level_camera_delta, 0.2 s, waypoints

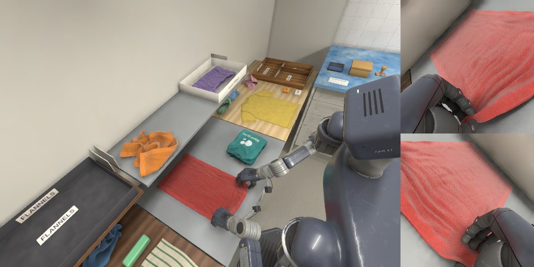R 162 961 538, -8 100 3, -95 -9 30, 30, tips 15 26 124, 21 71 125, 4 71 125, -13 72 122, -28 73 109. L 30 940 352, -6 100 6, 67 9 -74, 2, tips 17 -41 122, 21 -58 125, 4 -58 124, -12 -54 122, -28 -55 109. Base. Camera 978, -6 71 70, 100 8 0

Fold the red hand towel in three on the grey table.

R501502500500500500501t500501500i500498500m500498500r500496500l500497500 L500500500500500500498t499493498i499506498m500502499r500499500l500500500 B500500500
